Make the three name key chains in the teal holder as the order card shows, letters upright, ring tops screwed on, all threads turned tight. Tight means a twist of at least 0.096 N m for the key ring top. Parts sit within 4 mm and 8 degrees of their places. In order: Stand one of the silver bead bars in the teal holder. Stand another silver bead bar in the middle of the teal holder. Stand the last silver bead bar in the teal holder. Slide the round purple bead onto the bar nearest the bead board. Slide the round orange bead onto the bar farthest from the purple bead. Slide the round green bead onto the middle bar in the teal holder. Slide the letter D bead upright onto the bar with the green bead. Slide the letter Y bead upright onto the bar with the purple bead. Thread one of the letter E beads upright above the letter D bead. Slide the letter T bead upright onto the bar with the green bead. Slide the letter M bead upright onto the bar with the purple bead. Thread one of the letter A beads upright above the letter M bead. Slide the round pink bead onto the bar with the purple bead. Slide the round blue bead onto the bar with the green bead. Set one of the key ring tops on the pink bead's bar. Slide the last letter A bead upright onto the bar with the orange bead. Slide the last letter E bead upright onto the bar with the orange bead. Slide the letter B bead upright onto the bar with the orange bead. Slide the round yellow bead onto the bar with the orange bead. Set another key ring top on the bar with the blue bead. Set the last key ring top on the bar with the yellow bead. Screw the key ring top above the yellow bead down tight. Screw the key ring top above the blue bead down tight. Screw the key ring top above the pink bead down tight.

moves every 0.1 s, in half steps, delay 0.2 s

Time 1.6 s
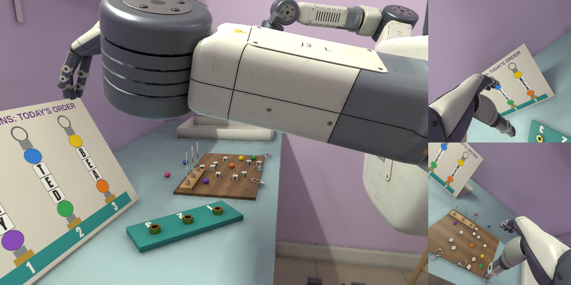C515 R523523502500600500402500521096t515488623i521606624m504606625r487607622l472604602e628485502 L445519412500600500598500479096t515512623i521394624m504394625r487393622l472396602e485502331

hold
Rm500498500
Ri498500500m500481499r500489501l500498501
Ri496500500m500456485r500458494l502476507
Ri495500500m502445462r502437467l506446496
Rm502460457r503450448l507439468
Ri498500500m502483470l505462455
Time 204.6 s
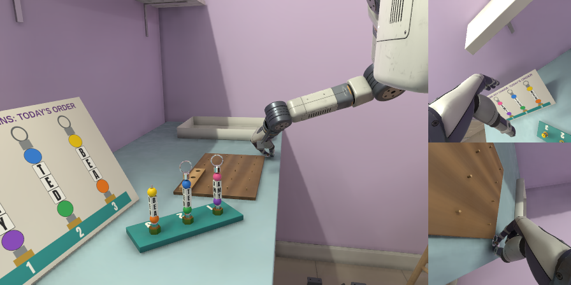C515 R546588536542579545427501568001t515535624i516560626m506543572r490540564l479539558e622522494 L445469412500600500598500479096t515512623i521394624m504394625r487393622l472396602e485452331

R471468449482478515500t501506498r500501498l500501499e520466514
R462468437478476516500
R455470429478474514500
R451472422475474513500
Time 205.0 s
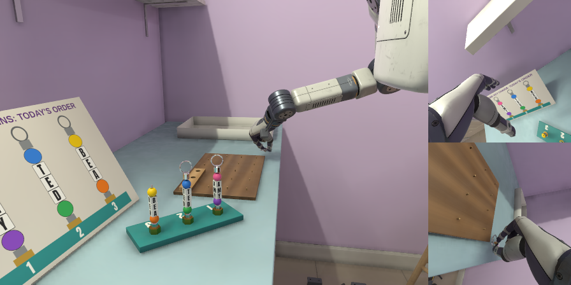C515 R542582529532585542420500560001t515535625i516560626m506543569r490541561l479540555e626516496 L445469412500600500598500479096t515512623i521394624m504394625r487393622l472396602e485452331

R447472417475476513500
R443472414475476513500
R443474414476476511500i501493498m500500499e474496516
R443476412476474509500t501507498i501492497m500501498l500500499
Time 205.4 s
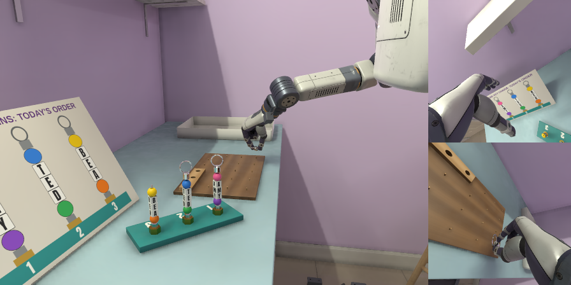C515 R532576515517593532411501545001t515536625i516560626m506543569r490541561l479540555e627513498 L445469412500600500598500479096t515512623i521394624m504394625r487393622l472396602e485452331

R441476413473476508500t501508498r500501498
R441478413473476508500t501509497i501492497m500500498l500500498
R441478413474476505500t501509498m500500498r500501498
R441480413474476505500m500500498
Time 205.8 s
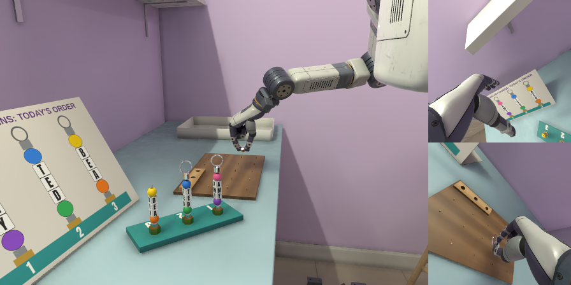C515 R518570492505599515404501526002t515535625i516559626m506544567r490541560l479540554e620514501 L445469412500600500598500479096t515512623i521394624m504394625r487393622l472396602e485452331

R439480414474476503500l500501499
R439482414474476503500
R438482412473478501500
R438482412475478501500
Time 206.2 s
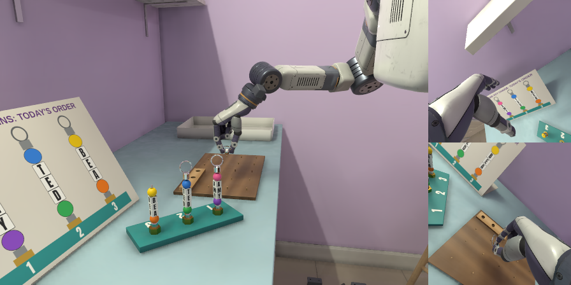C515 R505566473501600496400501508001t515536625i516559626m506544565r490542558l478541553e608520501 L445469412500600500598500479096t515512623i521394624m504394625r487393622l472396602e485452331

R438482412474476499500
R438484410474476499500
R436486412473476497500
R436486411473476495500t500507498i501493498
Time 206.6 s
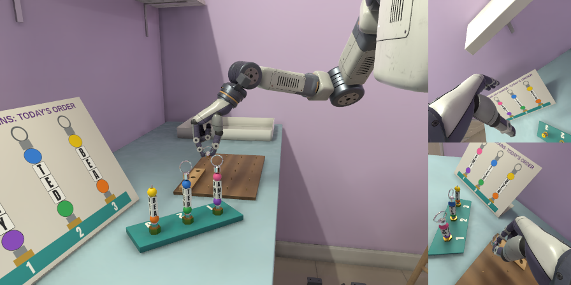C515 R492562453503597478400501491001t515536625i516559626m506544565r490542558l478541552e591528496 L445469412500600500598500479096t515512623i521394624m504394625r487393622l472396602e485452331

R438486412473476495500t500508498i501492498
R438488412475474494500t500507498i501493498
R440490417474476492500t501508498i501492498
R441494419475476490500t501509497i501491497
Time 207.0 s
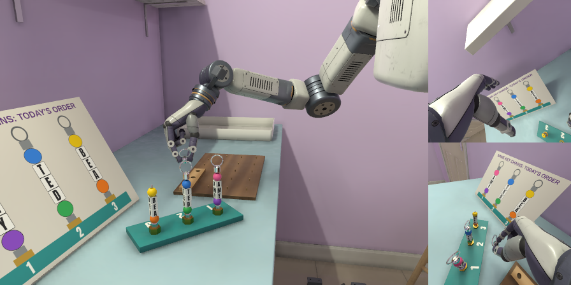C515 R481559436511592462403501475002t515536625i516560626m506544565r490542558l478541552e572533487 L445469412500600500598500479096t515512623i521394624m504394625r487393622l472396602e485452331

R446498426475476490500t501508498i501492498
R452500437477476489500t501508497
R465506449482482492500i501491497
R476508464487488494500r499500499
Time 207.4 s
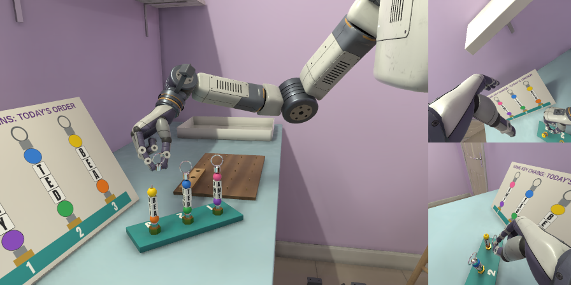C515 R467557415527581448411501455001t515536625i516560626m506544565r490542558l478541552e552534475 L445469412500600500598500479096t515512623i521394624m504394625r487393622l472396602e485452331

R488506483m500500499
Rt501508498i501493498
Rt501507498i501494498m500500501
R500500500500500500500t502506499i501495499r500500501l501499501
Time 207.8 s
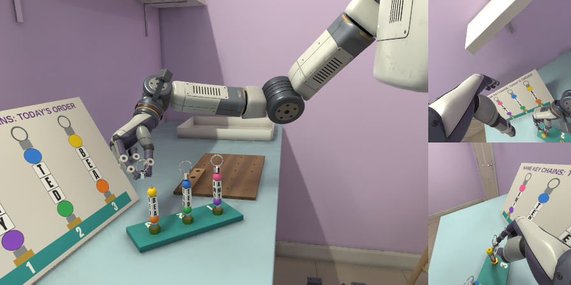C515 R462558407537573443416500445001t515535624i516559626m506544565r490542558l478541552e542532466 L445469412500600500598500479096t515512623i521394624m504394625r487393622l472396602e485452331

Rm500500502r500500502l501499502
R500500500m500500502
Rt500506498r500500502
hold
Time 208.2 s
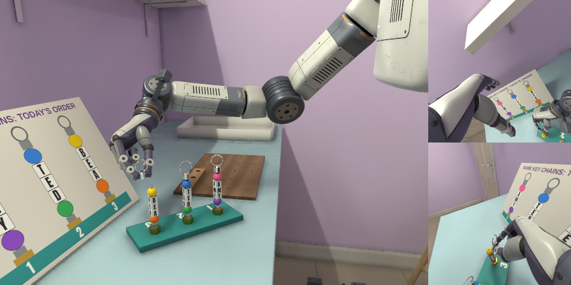C515 R462558407537573443416500445002t516535625i516560626m506544566r490542558l478541553e542532466 L445469412500600500598500479096t515512623i521394624m504394625r487393622l472396602e485452331

hold
hold
R509502495499500498500
R517504489497500497500
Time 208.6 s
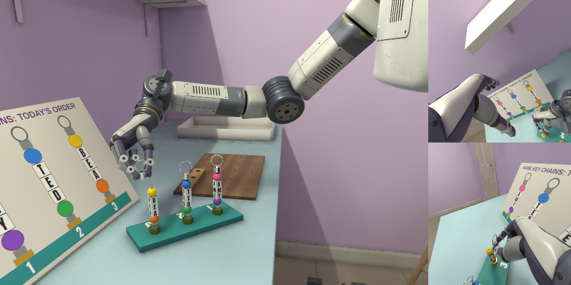C515 R462558407537573443416500446002t515536624i516560626m506544567r490542560l479540554e543532466 L445469412500600500598500479096t515512623i521394624m504394625r487393622l472396602e485452331

R521504488494500496500
R519502489
R514504493497500499500
R507506495
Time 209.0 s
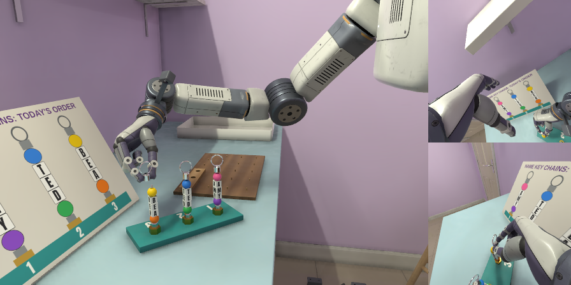C515 R465559405538571441416500446002t515536624i516560626m506544567r490542560l479540554e545533466 L445469412500600500598500479096t515512623i521394624m504394625r487393622l472396602e485452331

R501508497499500498500
R500508500
R500510500
R500512500
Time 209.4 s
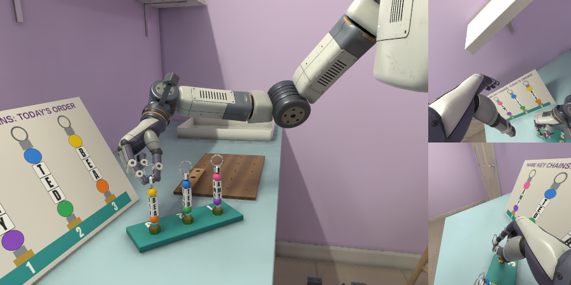C515 R467560404539570441416501446002t515536624i516560626m506544567r490542560l479540554e546535466 L445469412500600500598500479096t515512623i521394624m504394625r487393622l472396602e485452331

hold
hold
hold
hold
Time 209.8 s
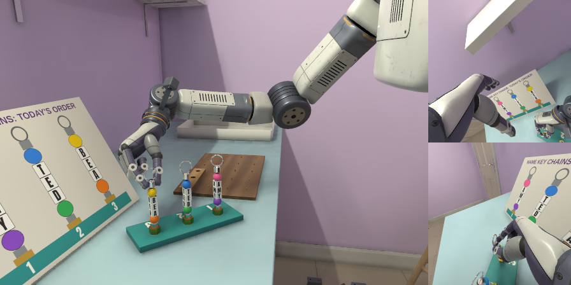C515 R467562404539570441416501445001t515536624i516560626m506544567r490542560l479540554e546535465 L445469412500600500598500479096t515512623i521394624m504394625r487393622l472396602e485452331

hold
Rt500502500i500496499
Rt500499500i500499500
Rt500498500i500502500
Rt500496500i500505500
Rt500490499i499510499m500500502r500499501l500500501
Rt500490499i499509499m500499503r500500502l500500502
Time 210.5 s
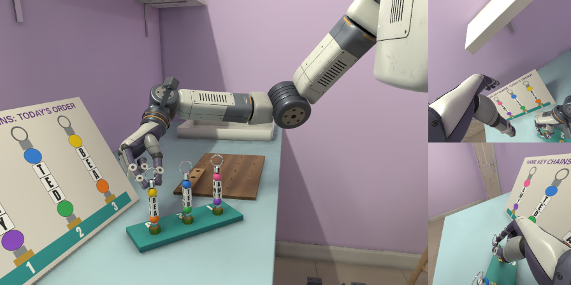C515 R467562404539570441416501445004t515534625i516561626m506544567r490542560l479540554e546535465 L445469412500600500598500479096t515512623i521394624m504394625r487393622l472396602e485452331

Rt500493500m500499504r500500502l500500503
Ri500501500m500499504r500500502l500500502
Rm500500502r500500502l500500502
Rm500500502r500500502
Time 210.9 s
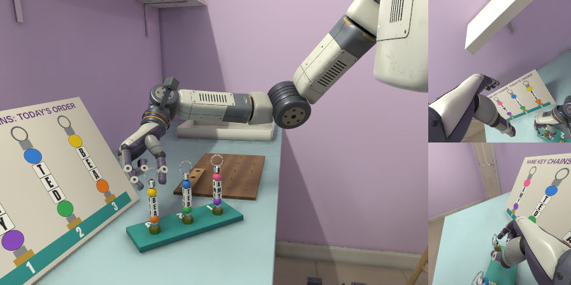C515 R467562404539570441416501446018t515524624i515571625m507543571r490542562l478540557e546535465 L445469412500600500598500479096t515512623i521394624m504394625r487393622l472396602e485452331

Rr500500502
Rl501499501
Rr500499501
R493492509503496501500i500501500r500499501
R482476526506488506500
R473456537515476512500
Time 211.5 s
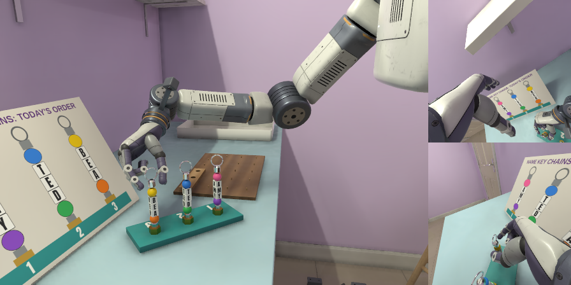C515 R467562404539570441416501445018t515523625i515570626m507543574r490541565l479539559e546535465 L445469412500600500598500479096t515512623i521394624m504394625r487393622l472396602e485452331

R473440542525460521500t500499500
R486432526527450528500
R507432502526448531500
R528440477525446534500
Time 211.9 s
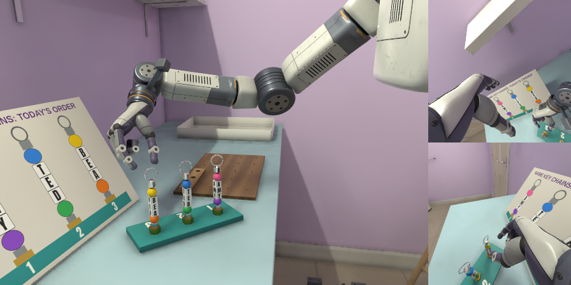C515 R461552413541582460430500428019t515523625i515571626m507543574r490540566l479539559e537526467 L445469412500600500598500479096t515512623i521394624m504394625r487393622l472396602e485452331

R541452462521446535500
R544468458515452535500
R536486466509460531500
R522498477505472519500
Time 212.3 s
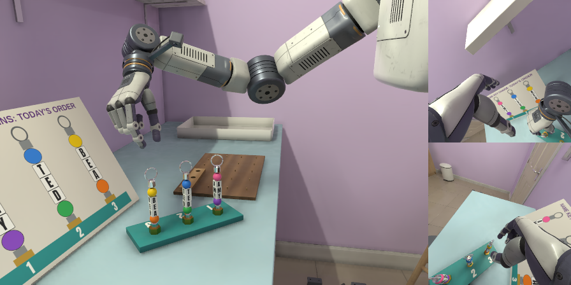C515 R467541408528595489464500407020t515523625i515571626m507543574r490540566l479539559e531519468 L445469412500600500598500479096t515512623i521394624m504394625r487393622l472396602e485452331

R509500490
hold
hold
R498500501500500500500
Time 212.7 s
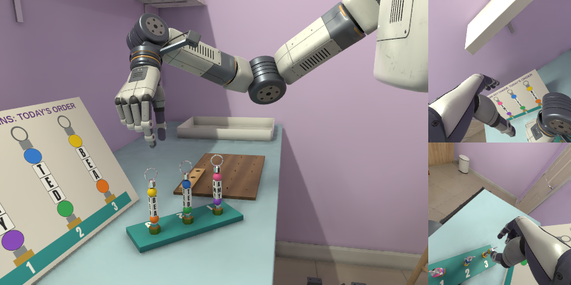C515 R471540405517598497479500402020t515523625i515571626m507543574r490540566l479539559e531519468 L445469412500600500598500479096t515512623i521394624m504394625r487393622l472396602e485452331

R500500500
Rt500499500i500501500m500500501
Rt500492501i501510501m499501510
Rt500480501i503521501m498515535
Rt500471499i505525500m498542547
Rt500474498i505521499m500554538
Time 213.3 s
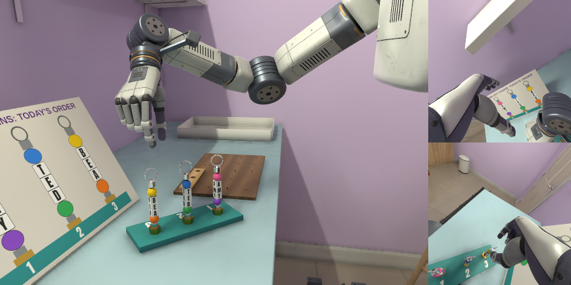C515 R471540405517598497480500402023t515521625i516574626m506543577r490540566l479539559e531519468 L445469412500600500598500479096t515512623i521394624m504394625r487393622l472396602e485452331

Ri505513498m502547515
Ri504508498m502526502
hold
hold
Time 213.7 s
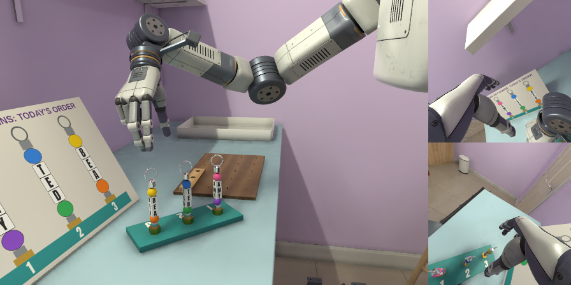C515 R471540405517598497479500402088t515491624i521600626m505589626r490540566l479539559e531519468 L445469412500600500598500479096t515512623i521394624m504394625r487393622l472396602e485452331

hold
hold
R497500497501482504500t500516502i500488501m500488500
R494502494501462508500t500516501
R490512491500444511500i500489500m500489500
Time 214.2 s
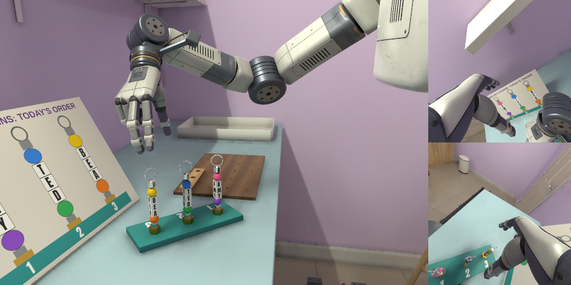C515 R471540405517598496479500402096t515488623i524604625m506606625r490540566l479539559e531519468 L445469412500600500598500479096t515512623i521394624m504394625r487393622l472396602e485452331

R490524489498434513500t500508499i500492499m500488500e465470474
R490528489497430514500t500513500i500491500m500488500e462454482
R492528495495434515500t500514500i500489500m500488500e466456483
R495524498496446512500t500512500i500489500m500488500e476472481
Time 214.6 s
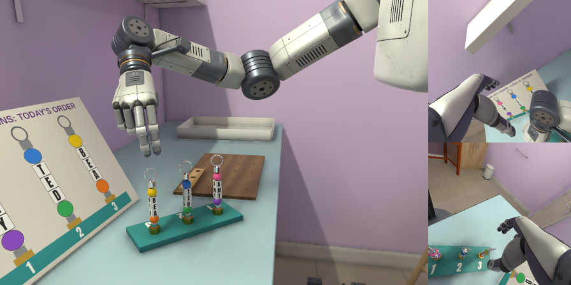C515 R469543403510600501517500402070t515505624i524589626m506591626r490540566l479539559e525514463 L445469412500600500598500479096t515512623i521394624m504394625r487393622l472396602e485452331

R497518499496462508500t500508500i500489500m500488500e484482485
R497508499497480503500t501500500i500499500m500498500e491488493
Rt501506499i500497499m500497499r500500498l500500498
Rt500499500r500500501l500500501
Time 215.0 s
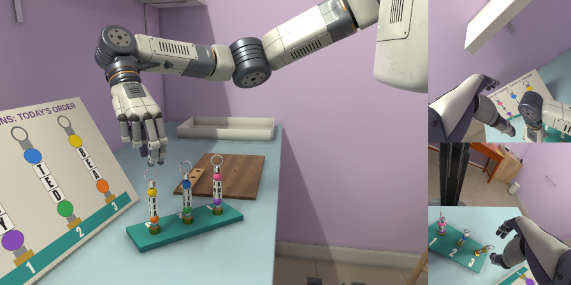C515 R467548402501600500555500416040t515520624i524576626m506575626r490540566l479539559e520508460 L445469412500600500598500479096t515512623i521394624m504394625r487393622l472396602e485452331

Rt500503499i500495499m500495499r500500499l501500500
Rt500500501i500497500m500498500r500500501l500500501
Rt500503500i500500501
Rt500500501i500500501
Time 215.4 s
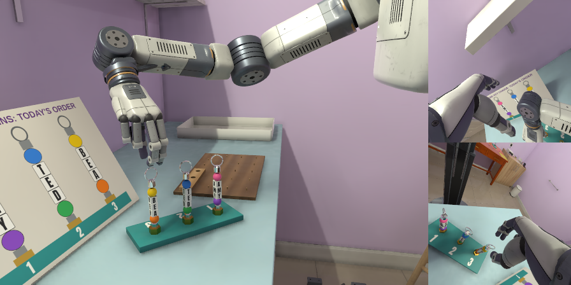C515 R467548402500600500557500418035t515522624i524572625m506572625r490540566l479539559e519507459 L445469412500600500598500479096t515512623i521394624m504394625r487393622l472396602e485452331

hold
R500502500t500504500i500494500m500495501
R502512499501498502500t500506500m500491501
R503524501t500506500i500494500m500495500
R503528501t500505500i500494500m500495500
